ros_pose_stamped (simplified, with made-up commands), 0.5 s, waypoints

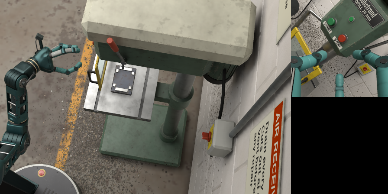R 78 593 1304, 73 68 -9, 66 -66 37, 60, tips 0 -37 152, 33 19 153, -34 19 153. Camera 595 88 2753, -13 31 -94, 89 46 3
pose: {position: {x: 0.0780, y: 0.5929, z: 1.3043}, orientation: {x: -0.623, y: -0.395, z: -0.664, w: 0.126}}
gripper: {position: 0.0597}
thumb: {thumb_x: 0.0000, thumb_y: -0.0371, thumb_z: 0.1522}
index: {index_x: 0.0335, index_y: 0.0193, index_z: 0.1525}
middle: {middle_x: -0.0335, middle_y: 0.0193, middle_z: 0.1527}

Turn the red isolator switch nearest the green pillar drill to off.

pose: {position: {x: 0.1597, y: 0.5227, z: 1.2743}, orientation: {x: -0.613, y: -0.362, z: -0.649, w: 0.270}}
gripper: {position: 0.0560}
thumb: {thumb_x: 0.0000, thumb_y: -0.0361, thumb_z: 0.1522}
index: {index_x: 0.0314, index_y: 0.0177, index_z: 0.1525}
middle: {middle_x: -0.0314, middle_y: 0.0177, middle_z: 0.1526}
